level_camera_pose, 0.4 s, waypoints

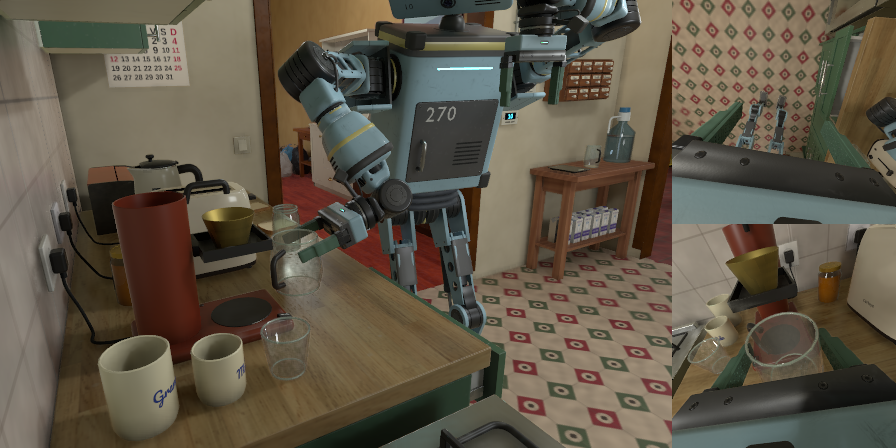R -80 282 763, -87 32 -37, -39 -1 92, 89. L 398 37 934, 0 100 0, -95 0 -31, 110. Camera 1215, -1 30 95, 100 3 0
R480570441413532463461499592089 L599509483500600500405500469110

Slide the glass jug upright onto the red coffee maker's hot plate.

R470571434412531463461499592076 L600509484
